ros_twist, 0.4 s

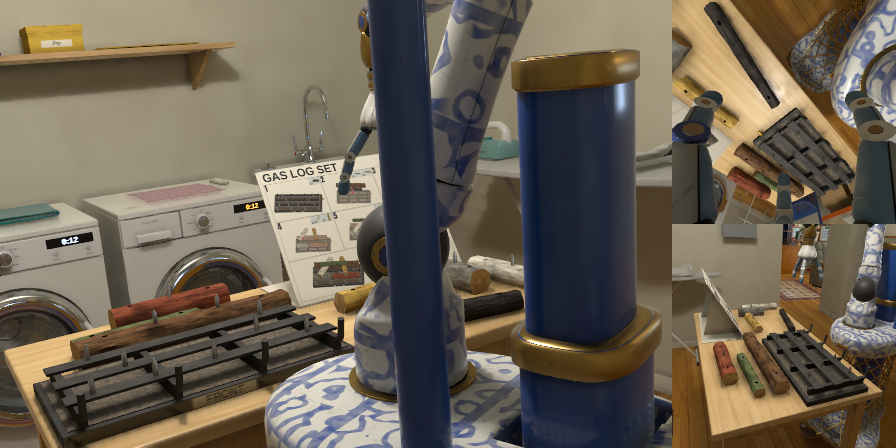R 231 -229 275, 0 0 -100, 0 100 0, 142, tips 0 -82 147, 71 41 147, -71 41 147. Base. Camera -444 705 452, 64 -74 -20, -77 -64 -9

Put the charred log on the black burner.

twist: {linear: {x: 0.000, y: 0.000, z: 0.000}, angular: {x: 0.00, y: 0.00, z: 0.00}}
gripper: {position: 0.142}
thumb: {thumb_x: 0.000, thumb_y: 0.000, thumb_z: 0.000}
index: {index_x: 0.000, index_y: 0.000, index_z: 0.000}
middle: {middle_x: 0.000, middle_y: 0.000, middle_z: 0.000}
cmd_vel: {linear: {x: 0.038, y: -0.026}, angular: {z: 0.000}}
